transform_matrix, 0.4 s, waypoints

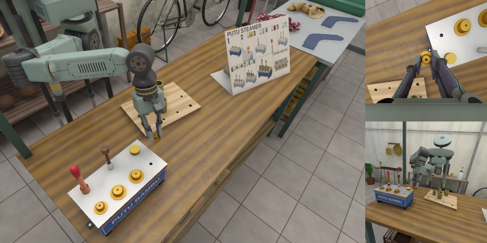R 775 -118 182, 27 -9 -96, -34 -94 0, 21. Base. Camera 1125 -448 781, -39 54 -75, 76 65 7
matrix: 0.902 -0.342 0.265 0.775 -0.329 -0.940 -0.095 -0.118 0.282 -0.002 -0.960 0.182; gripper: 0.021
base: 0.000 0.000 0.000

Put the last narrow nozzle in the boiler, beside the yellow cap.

matrix: 0.914 -0.296 0.279 0.816 -0.283 -0.955 -0.088 -0.178 0.292 0.002 -0.956 0.180; gripper: 0.016
